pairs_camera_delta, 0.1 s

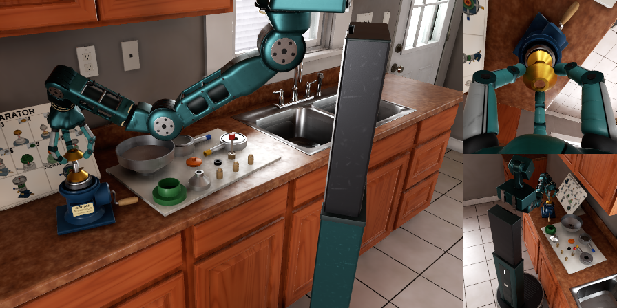R -451 0 1133, 0 88 47, 53 40 -75, 53, tips 0 -34 152, 30 17 152, -30 18 152. Base. Camera 752, 1 -89 -46

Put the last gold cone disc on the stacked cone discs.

position x=-1 y=+6 z=+2 grip=-14 thumb thumb_x=+0 thumb_y=+6 thumb_z=-1 index index_x=-6 index_y=-4 index_z=-2 middle middle_x=+6 middle_y=-4 middle_z=-2 | base forward=+0 left=+0 turn_left=+0.0
